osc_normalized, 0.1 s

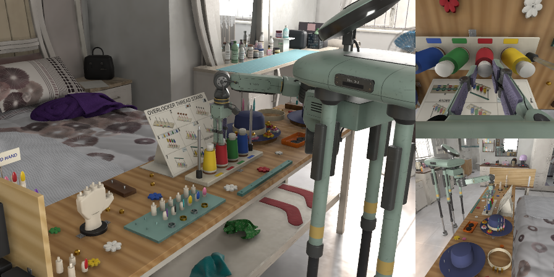R 736 23 150, 0 -1 -100, -30 96 -1, 30. Base. Camera -741 1205 786, 76 -57 -32, -60 -80 0

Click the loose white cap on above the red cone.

[0.000, 0.000, 0.000, 0.006, 0.008, -0.001, 0.24, 0.000, 0.000, 0.000]
